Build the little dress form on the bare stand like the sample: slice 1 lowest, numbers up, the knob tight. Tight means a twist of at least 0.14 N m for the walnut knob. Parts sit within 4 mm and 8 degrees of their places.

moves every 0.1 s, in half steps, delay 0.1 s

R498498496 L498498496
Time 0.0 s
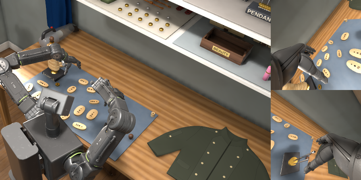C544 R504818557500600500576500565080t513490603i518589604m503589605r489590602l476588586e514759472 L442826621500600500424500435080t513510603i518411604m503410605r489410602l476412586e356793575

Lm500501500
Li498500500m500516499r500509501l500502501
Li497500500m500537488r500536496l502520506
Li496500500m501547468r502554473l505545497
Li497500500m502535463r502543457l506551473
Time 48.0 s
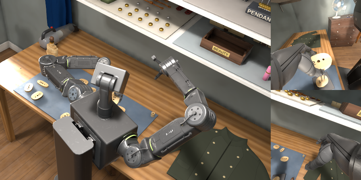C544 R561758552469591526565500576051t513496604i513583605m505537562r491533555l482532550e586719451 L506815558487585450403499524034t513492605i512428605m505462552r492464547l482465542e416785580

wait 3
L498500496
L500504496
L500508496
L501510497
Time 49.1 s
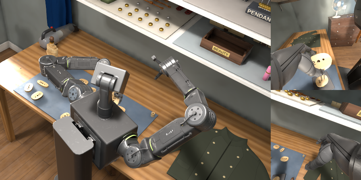C544 R561757552469591526565500576051t513496604i513583605m505537562r491533555l482532550e586719451 L506818558486585450403499524034t513492605i512428605m505462552r492464547l482465542e416786580

L500514496
L500514496
hold
hold
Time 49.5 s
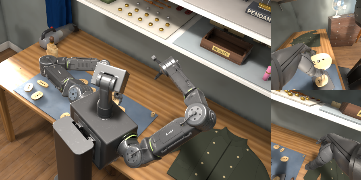C544 R561758552469591526565500576051t513496604i513583605m505537562r491533555l482532550e586719451 L506820558486585450403499524034t513492605i512428605m505462552r492464547l482465542e416786580

hold
hold
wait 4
Le502510499
hold
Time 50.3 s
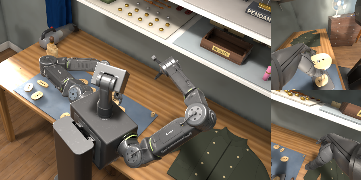C544 R561757552469591526565500576051t513496604i513583605m505537562r491533555l482532550e586719450 L506821558486585450403499524034t513492605i512428605m505462552r492464547l482465542e416786580

L499502498e503524496
L499512498496498500500
L499522498494498501500
L499532498
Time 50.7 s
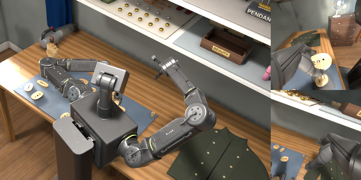C544 R561757552469591526565500576051t513496604i513583605m505537562r491533555l482532550e586719451 L506821558487585449403499524034t513492605i512428605m505462552r492464547l482465542e416789579

L501536497
L501538497
L500540496
L498548496
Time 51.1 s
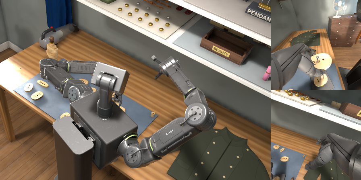C544 R561757552469591526565500576051t513496604i513583605m505537562r491533555l482532550e586719451 L506827558486584447403499524034t513492605i512428605m505462552r492464547l482465542e416790579

L498560496e508486510
L499578498e510496510
L501594497e512522505
L501606497
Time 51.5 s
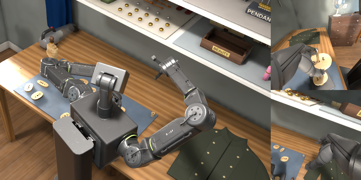C544 R561758552469591526565500576051t513496604i513583605m505537562r491533555l482532550e586719451 L506836558486584447403499524034t513492605i512428605m505462552r492464547l482465542e417789580

L500612496
L500610496
L500604496
L500594496
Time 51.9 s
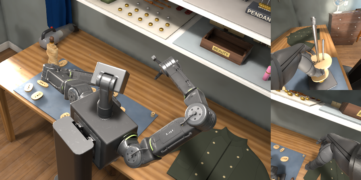C544 R561757552469591526565500576051t513496604i513583605m505537562r491533555l482532550e586719451 L506853558486583447403499523034t513492605i512428605m505462552r492464547l482465542e419799578

L500582496
L500568496
L500554496
L501538497
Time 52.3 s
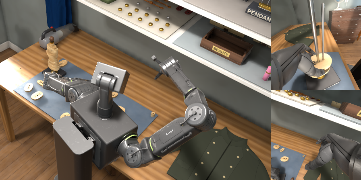C544 R561757552469591526565500576051t513496604i513583605m505537562r491533555l482532550e586719451 L506866558486583447403499523034t513492605i512428605m505462552r492464547l482465542e421809574

L501526497t501486499i501514499
L499514498t500498500i500502500
Lt500501500i500499500
L499502498t500501500i500498500
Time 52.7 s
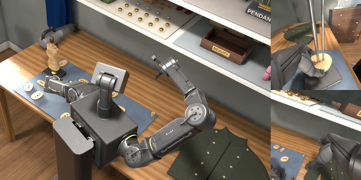C544 R561757552469591526565500576051t513496604i513583605m505537562r491533555l482532550e586719451 L506872558486584447403499524035t513493605i512428605m505462552r492464547l482465542e422813573

Lt500502500i500498500
Lt500502500i500498500
Lt500505500i500496500m500501503r500500501l500501502
Lm500501506r500501503l500501503
Lm500501507r500503504l500502505
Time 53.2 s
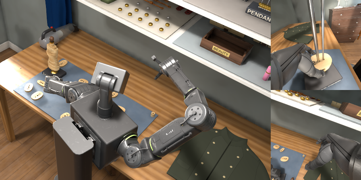C544 R561757552469591526565500576051t513496604i513583605m505537562r491533555l482532550e586719451 L506872558486584447403499523040t513496605i512424605m505462553r492464547l482465543e422813573

L501496502t500504500i500496500m500500506r500501505l500500503
L504490511t500504500m500500504l500500502
L505480529500498500500r500500503l501500501
L506472553500496500500r500500503l501501503
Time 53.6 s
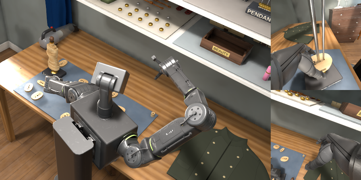C544 R561757552469591526565500576051t513496604i513583605m505537562r491533555l482532550e586719451 L506872559486584447403499524048t513502605i512419605m505463561r492466552l482466547e422813573

L504468578500488500500m500500501
L496470600502474499500
L486478612502462499500
L478486614502456499500
